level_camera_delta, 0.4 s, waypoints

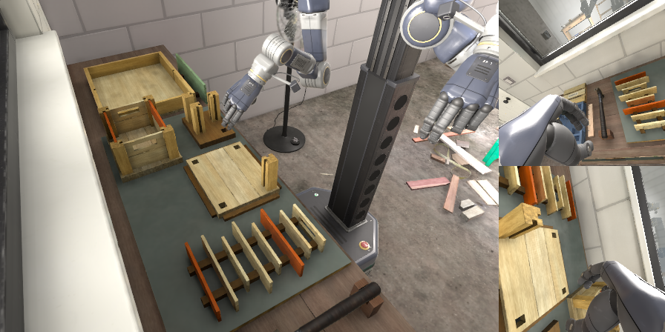R -53 564 819, -40 88 26, -49 3 -87, 59, tips 15 10 124, 24 83 125, 7 84 125, -10 40 66, -21 39 59. L 332 355 471, -12 99 0, 65 8 76, 24, tips 15 -27 124, 24 -66 125, 7 -66 125, -10 -40 66, -22 -39 60. Base. Camera 1550, -1 68 73, 100 1 0

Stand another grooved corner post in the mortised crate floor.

R423503600498449500499t500500500m500500500r500500500l500500500 L500500500500500500501t500500500i500500500m500500500r499500500l500500499 B500500500
